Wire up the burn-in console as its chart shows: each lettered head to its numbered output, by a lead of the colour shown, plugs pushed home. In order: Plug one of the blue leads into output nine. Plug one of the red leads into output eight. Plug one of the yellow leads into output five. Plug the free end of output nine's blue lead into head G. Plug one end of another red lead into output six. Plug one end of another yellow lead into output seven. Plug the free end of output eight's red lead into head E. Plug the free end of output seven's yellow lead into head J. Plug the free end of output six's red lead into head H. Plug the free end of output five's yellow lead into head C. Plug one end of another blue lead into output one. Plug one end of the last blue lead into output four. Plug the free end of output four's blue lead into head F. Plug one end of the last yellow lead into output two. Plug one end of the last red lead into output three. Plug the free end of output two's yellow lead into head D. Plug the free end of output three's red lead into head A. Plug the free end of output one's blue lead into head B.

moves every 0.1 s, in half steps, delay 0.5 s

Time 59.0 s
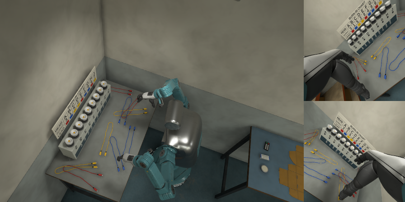C556 R534815452500600500405500532096t515488623i521606624m504606625e584811496 L511841354500600500595500468096t515512623i521394624m504394625e572843313

hold
Lm500502500
Li498500500m500519499
Li496500500m500544485
Li495500500m501555462
Lm502542456
Li498500500m502518468
Lm501504487
Lm500501494
Lm500500496
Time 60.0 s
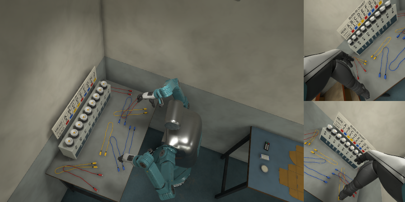C556 R534815452500600500405500532096t515488623i521606624m504606625e584811496 L511841354500600500595500468081t515512623i518394624m504438610e572843313

Rm500498500
Ri498500500m500481499 Lm500500498
Ri496500500m500456485
Ri495500500m501445462
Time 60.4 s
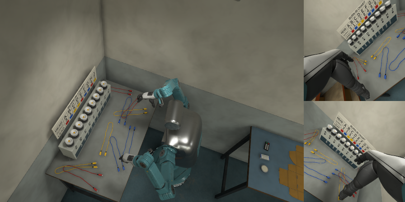C556 R534815452500600500405500532096t515488623i521606624m504606625e584811496 L511841354500600500595500468072t515512623i516395624m506456578e572843313

Rm502458456
Ri498500500m502482468
hold
Rm500499494
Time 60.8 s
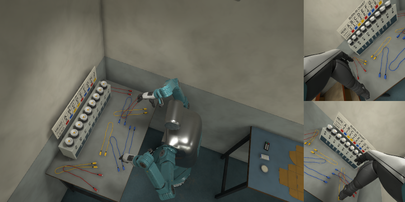C556 R534815452500600500405500532092t515488623i519605624m504584623e584811496 L511841354500600500595500468072t515512623i516395624m506456574e572843313

Rm500500496
R502496500 L500496500
R504488499e504490497 L502488500e504488499
R504478499e505480497 L504478499e507478496
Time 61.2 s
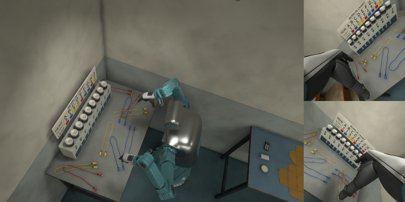C556 R534815452500600500405500532072t515488623i516605624m506544579e584811496 L511841354500600500595500468072t515512623i516395624m506456574e572843313

R504468497500500502500e507470496 L506468499500500502500e509464496
R504458497e511462492 L504460499e512454498
R502450500e512458487 L502450498e515444501
R502446500e513458483 L500446500e513440504
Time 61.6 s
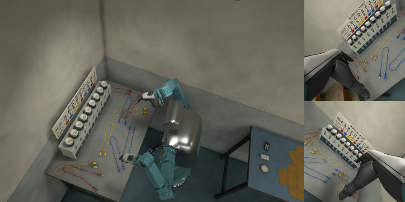C556 R534814452500600500405500532072t515488623i516605624m506544575e584811496 L511840354500600500595500468072t515512623i516395624m506456574e573842313

R502448500e513458483 L500450500e513442504
R500454500e512460489 L500454500e513448502
R500458500e511460492 L500456500e510450500
R500460500e509460494 L500460500e510452498
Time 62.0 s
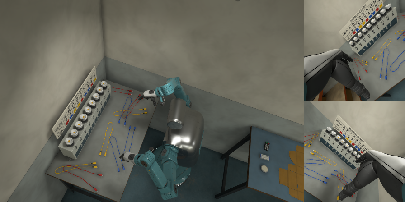C556 R535804452499600500405499532072t515488623i516605624m506544575e586803494 L512830354499600500595501468072t515512623i516395624m506456574e575833313

R498458500e509460494 L500460500e510452498
R498456500e511458492 L500456500e510448500
R500456500e510458490 L500454500e511446502
R500458500e509460492 L500458500e510450500
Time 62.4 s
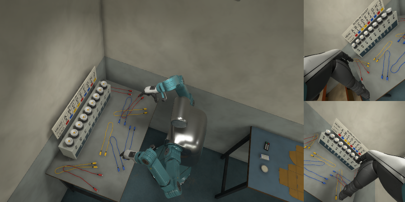C556 R535795452499600500405499532072t515488623i516605624m506544575e589794491 L512821354499600500595501468072t515512623i516395624m506456574e578821314

R498458500e509460492 L500458500e508452500
R498456500e510460490 L498456500e506450501
R500458500e509460492 L498458500e506452501
R500460500e507460493 L500460500e506452499
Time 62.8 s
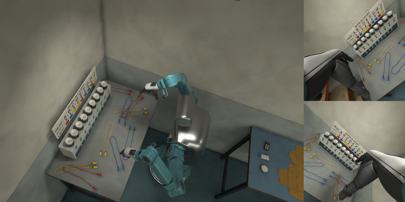C556 R535785452499600500405499532072t515488623i516605624m506544575e591786489 L512811354499600500595501468072t515512623i516395624m506456574e580810314

R498456500e508460490 L498458500e506450501
R498458500e508460490 L498458500e506450501
R498460500e506460491 L500458500e506452501
R498460500e507462493 L498460500e504454501
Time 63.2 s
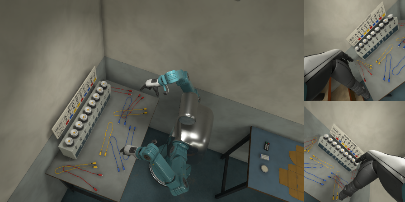C556 R535777452499600500405499532072t515488623i516605624m506544575e593777487 L512803354499600500595501468072t515512623i516395624m506456574e581799314

R498460500e507460493 L498460500e504454501
R496460501e506462491 L498460500500500500500e502454502
R498464500e503462495 L498464500e502456500
R498472500500500498500e502464508 L498472500e501462496
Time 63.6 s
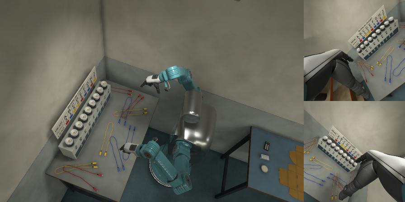C556 R535769452499600500405499532072t515488623i516605624m506544575e594769485 L512794354499600500595501468072t515512623i516395624m506456574e583789314

R496482503e500472508 L498484500e501474496
L498492502e498488498
hold
hold
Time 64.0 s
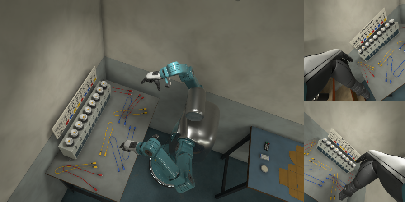C556 R534761452499600500405499532072t515488623i516605624m506544575e595761483 L511786354499600500595501468072t515512623i516395624m506456574e583779314

hold
L502498500500500500500
hold
B501502500
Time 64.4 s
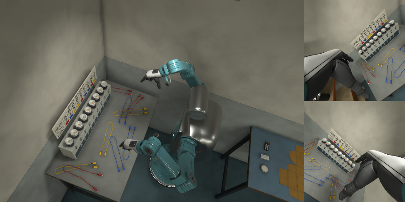C556 R534759452500600500405500532072t515488623i516605624m506544575e595758484 L511784354500600500595500468072t515512623i516395624m506456574e583776314

B507509500
B515519501
L493504495 B522529501
B529538502
